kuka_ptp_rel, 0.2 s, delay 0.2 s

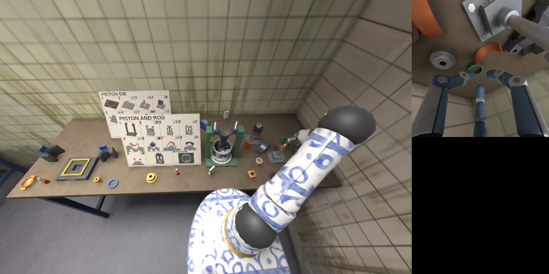R joints 52 43 -4 90 -138 -40 65, 472 -419 99, 45 2 -89, 78 47 41, 27, tips 0 -22 146, 19 11 147, -19 11 147. Torso joints 573. Base. Camera 17 144 752, 63 -5 -78, -8 -100 0

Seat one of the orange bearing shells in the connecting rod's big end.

PTP_REL {A1 -0.08, A2 0.03, A3 -0.07, A4 -0.08, A5 0.02, A6 -0.06, A7 0.05}
GRIP(27.7)
